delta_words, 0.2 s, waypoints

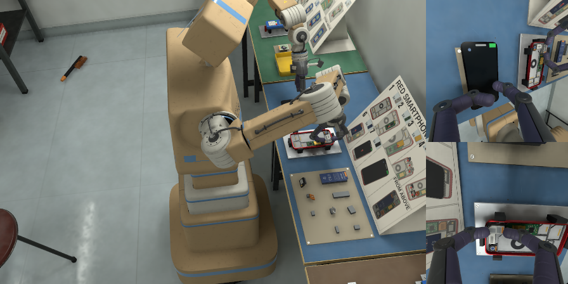R 316 1171 953, -1 100 0, -100 -1 -9, 20, tips 0 -19 130, 0 17 130. L 244 1129 1140, 5 88 -47, 8 -47 -88, 0, tips 0 0 146, 0 -11 109. Base. Camera 1201, -7 77 64, 100 9 0

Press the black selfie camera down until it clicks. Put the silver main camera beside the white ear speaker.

R down 1 near 1 close 15t500505497i500492496 L right 0 tipaway 0i500500500 B500500500
